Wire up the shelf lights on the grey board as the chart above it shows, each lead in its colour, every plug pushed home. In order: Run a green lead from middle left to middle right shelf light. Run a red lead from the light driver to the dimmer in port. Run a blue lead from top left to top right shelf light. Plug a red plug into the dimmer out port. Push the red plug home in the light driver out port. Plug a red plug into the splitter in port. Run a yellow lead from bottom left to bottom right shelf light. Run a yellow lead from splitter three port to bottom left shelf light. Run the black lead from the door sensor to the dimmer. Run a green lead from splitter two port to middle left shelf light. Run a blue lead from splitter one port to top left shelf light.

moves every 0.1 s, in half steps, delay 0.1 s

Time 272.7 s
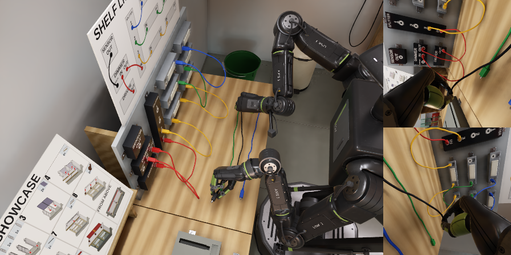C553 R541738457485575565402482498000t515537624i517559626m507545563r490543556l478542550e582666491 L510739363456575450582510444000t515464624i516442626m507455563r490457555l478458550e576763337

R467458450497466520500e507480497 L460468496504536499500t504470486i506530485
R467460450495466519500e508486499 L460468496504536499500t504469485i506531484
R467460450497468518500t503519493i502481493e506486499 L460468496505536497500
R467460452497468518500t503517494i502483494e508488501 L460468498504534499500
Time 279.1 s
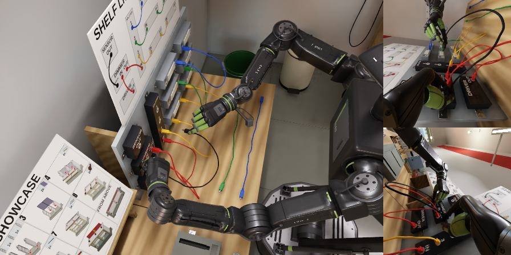C553 R494713410418555482475439425001t515536624i516559626m507545563r490544556l478542550e582681497 L458718374440567544464526411002t518465624i516440626m507454563r490457555l478458550e541722333

Lt499510500i499491500m500502504r500502504l500502504
Lt498508500i499492499m500503505l500501503
Lt497505500i499496500m500501505r500502507l501502506
Lm500500503r500500504l501501502
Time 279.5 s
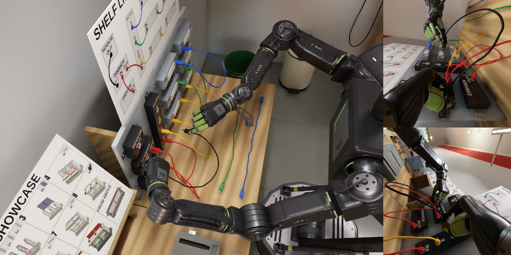C553 R494714410418555482475439425001t515536624i516559626m507545563r490544556l478542550e582680497 L458718374440567544464526410014t517474624i515432625m507457567r490459559l478460553e541723333

L504496501m500500502r500500503l501502503
Rt502516494 L504496501i500501500m500500502r500500502l501501503
L508492499m500500502r500500502
L515488494m500500502r500500502
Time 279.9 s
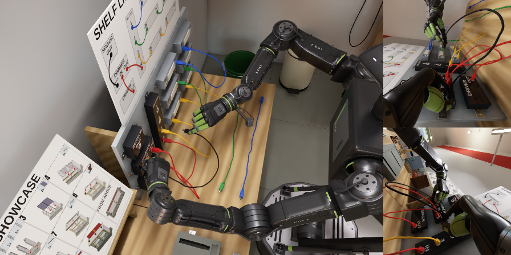C553 R494713410418555482475439425001t515536624i516559626m507545563r490544556l478542550e582680497 L458718374440567544464526410015t515474624i515432626m507457569r490459563l479462557e541723333

R502496500 L524482490m499500502r500500502
R501494496 L529474482t500495500i501505500m499500504r500501502l500499501
R493484483498502502500 L531468469502498498500t500493499i501509498m500500503r500501501
R483474469496504501500 L530462452504494499500t500496500i500505500
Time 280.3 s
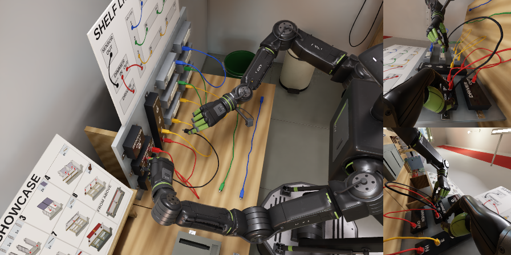C553 R494713409418555482475438425001t515536624i516559626m507545563r490544556l478542550e581680496 L463713370440567544464526410012t515472624i515434626m506457573r490460566l479461559e542725330

R471462453496504501500e470468447 L523458435505490497500t501491498i501511497m500499500r500500499l500500499
R461452439495504503500e466466434 L518454426507488495500t500502500i500498500m500499501r499500500l500501500
R456448432495504503500t503518494i502483494 L515450421509488495500t500502501i500498501r500500501l500500501
R454450434496502501500t504521492i503480492 L513446421509486493500t499504501m500500501r500500501l500500501
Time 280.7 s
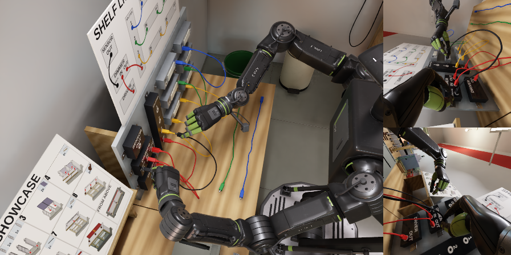C553 R487706399417553482474436428001t515536624i516559626m507545563r490544556l478542550e576675486 L468706358439567542471530409001t516465623i516443624m506456574r490460565l479461559e543725324

R454452436498498502500t504524490i504477490 L512444425511484492500i499498501
R453454440498496502500t504526488i505474488 L511444429511486492500
R453462450500494500500t504529486i506471486 L510452439507488493500
R457470463500490498500t504532485i506469484 L507462455505490495500
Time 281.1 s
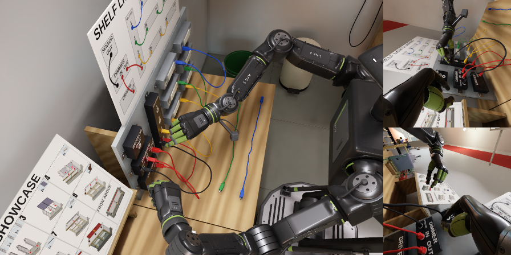C553 R476696384417552481475434429000t516537624i516559626m507545563r490544556l478542550e569672470 L470694340438567541483539410008t515469624i515437626m506456575r490460566l479461560e543719316

R469478481500490498500t504531485 L506478475505494497500
R482490499502492498500 L504488490
R493494505t504528487i506471486
R502498502500498500500t503520492i504479492m500500499r500500499 L504496503
